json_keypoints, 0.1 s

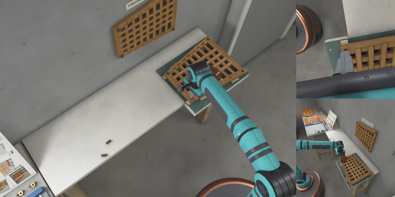R 628 -218 71, 1 1 -100, 100 -8 0, 0. Camera 268 433 1419, 33 -32 -89, -70 -71 -1
{"arm": {"points": [627.1, -218.7, 191.3, 617.8, -217.0, 71.3, 637.7, -218.6, 71.4]}}

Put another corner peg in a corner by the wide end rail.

{"arm": {"points": [634.3, -203.6, 207.8, 611.0, -200.0, 87.7, 658.8, -195.6, 88.2]}}
